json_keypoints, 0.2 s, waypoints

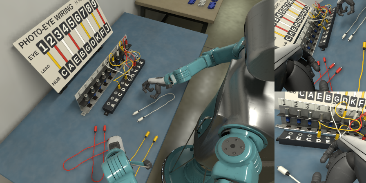R 432 -55 72, 17 49 -85, 94 -33 0, 14, tips 17 26 106, 17 67 108, 6 44 74. L 388 319 193, 0 0 -100, -70 71 0, 14, tips 17 -27 106, 17 -67 107, 6 -43 74. Base. Camera 218 505 909, 27 -54 -80, -90 -44 0
{"right": {"points": [411.4, -114.0, 173.9, 415.7, -49.2, 71.5, 447.9, -60.4, 71.5], "thumb": [16.9, 26.4, 106.5], "index": [17.3, 67.5, 107.9], "middle": [6.3, 43.5, 73.9]}, "left": {"points": [387.9, 319.5, 312.6, 376.5, 331.5, 192.5, 400.2, 307.4, 192.6], "thumb": [17.2, -26.6, 106.1], "index": [17.2, -67.3, 107.4], "middle": [6.4, -43.5, 73.8]}, "base": [0.0, 0.0, 0.000]}

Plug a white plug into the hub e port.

{"right": {"points": [407.7, -83.5, 151.4, 421.0, -15.7, 51.9, 451.7, -30.2, 51.9], "thumb": [16.7, 26.2, 106.4], "index": [16.9, 66.8, 107.8], "middle": [6.3, 43.5, 73.2]}, "left": {"points": [387.7, 319.7, 312.8, 376.3, 331.6, 192.7, 400.1, 307.3, 192.9], "thumb": [17.3, -27.0, 106.1], "index": [17.0, -67.3, 107.3], "middle": [6.4, -43.7, 73.7]}, "base": [-0.1, -0.3, 0.000]}
